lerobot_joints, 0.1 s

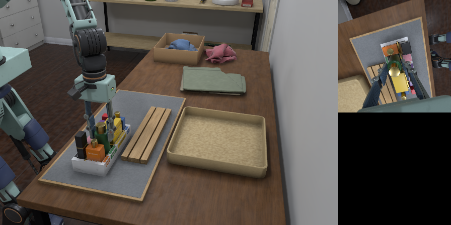R joints -12 49 -42 97 41 50 45, 525 -161 895, 1 0 -100, -100 5 -1, 45. Torso joints 385. Camera 866 -873 1420, -16 85 -51, 98 20 2
{"j1.pos": -11.5, "j2.pos": 48.6, "j3.pos": -41.8, "j4.pos": 97.4, "j5.pos": 41.0, "j6.pos": 50.1, "j7.pos": 44.8, "grip.pos": 33, "t1.pos": 385.3}

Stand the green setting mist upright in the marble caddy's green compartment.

{"j1.pos": -11.6, "j2.pos": 48.6, "j3.pos": -41.8, "j4.pos": 97.4, "j5.pos": 41.0, "j6.pos": 50.1, "j7.pos": 44.8, "grip.pos": 41, "t1.pos": 385.3}
